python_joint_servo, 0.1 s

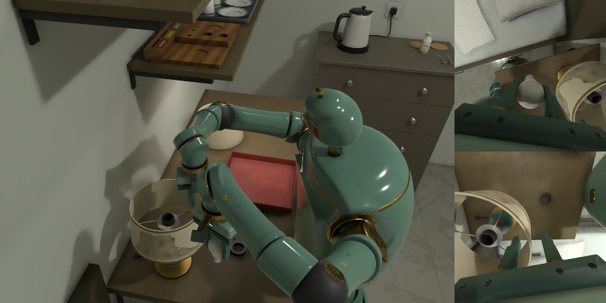R joints 111 7 -75 83 -128 138 -63, 463 9 288, -11 0 -99, -99 0 11, 38. L joints 147 45 -111 112 160 -111 144, 427 204 325, 0 0 -100, 72 -69 0, 43. Torso joints 250. Base. Camera 450 787 1083, -6 -78 -62, -100 6 1
right.servo_j([1.944, 0.130, -1.316, 1.451, -2.237, 2.408, -1.093])
right.gripper.move(0.038)
left.servo_j([2.569, 0.786, -1.934, 1.954, 2.786, -1.941, 2.509])
left.gripper.move(0.043)
torso.move(0.250)
base.move(0.000, 0.000, 0.000)

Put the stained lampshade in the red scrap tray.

right.servo_j([1.881, 0.142, -1.319, 1.506, -2.259, 2.361, -1.040])
left.servo_j([2.570, 0.787, -1.934, 1.955, 2.787, -1.941, 2.509])
left.gripper.move(0.036)
